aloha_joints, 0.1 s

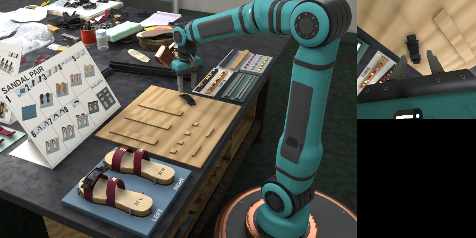R joints 25 -4 118 0 66 8, 537 -219 78, -1 1 -100, 55 84 0, 48. Camera -9 988 805, 36 -75 -55, -90 -43 -1
[0.433, -0.068, 2.060, 0.005, 1.154, 0.144, 0.44]

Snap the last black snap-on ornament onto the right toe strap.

[0.453, -0.050, 2.070, 0.000, 1.124, 0.170, 0.44]
